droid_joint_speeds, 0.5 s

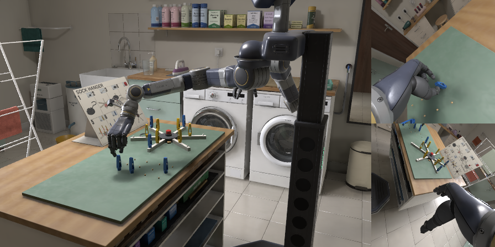R joints 107 43 -50 111 86 -116 -53, 270 -402 172, 0 0 -100, 71 71 0, 96, tips 15 -12 123, 21 106 124, 4 106 125, -13 107 122, -28 104 102. L joints -25 79 95 72 -110 -56 53, 543 410 94, 0 0 -100, -1 -100 0, 13, tips 15 -27 125, 15 -67 126, 6 -43 74, -10 -40 66, -21 -39 60. Torso joints 614. Base. Camera -252 1441 603, 42 -86 -30, -90 -43 -1

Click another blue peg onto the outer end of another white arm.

[0.00, 0.00, 0.00, 0.00, 0.00, 0.00, 0.00, 0.00, 0.000, 0.000, 0.000, 0.000, 0.000, 0.000, 0.000, 0.000, 0.000, 0.000, 0.000, 0.000, 0.000, 0.000, 0.000, 0.01, -0.11, 0.03, -0.06, 0.06, 0.05, 0.07, 1.00, 0.000, -0.017, 0.000, 0.004, 0.022, 0.000, 0.000, 0.000, 0.000, 0.000, 0.000, 0.000, 0.000, 0.000, 0.000, 0.000, 0.000, 0.000, 0.000]
